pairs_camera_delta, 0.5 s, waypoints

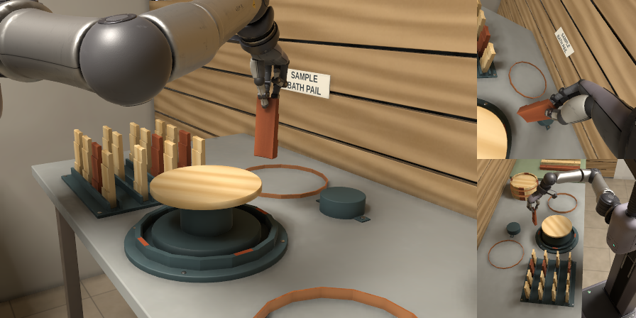R 51 -104 872, 3 94 35, 48 -32 82, 3, tips 13 31 105, 20 46 106, 5 47 105, -8 36 47. Base. Camera 380, 0 -96 -29

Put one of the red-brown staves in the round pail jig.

position x=+2 y=+65 z=+5 rotation rx=+0.0 ry=+22.9 rz=+7.0 grip=-3 thumb thumb_x=+2 thumb_y=+13 thumb_z=-5 index index_x=-2 index_y=-7 index_z=-2 middle middle_x=+0 middle_y=-4 middle_z=-2 ring ring_x=+0 ring_y=+0 ring_z=+1 | base forward=+0 left=+0 turn_left=+0.0
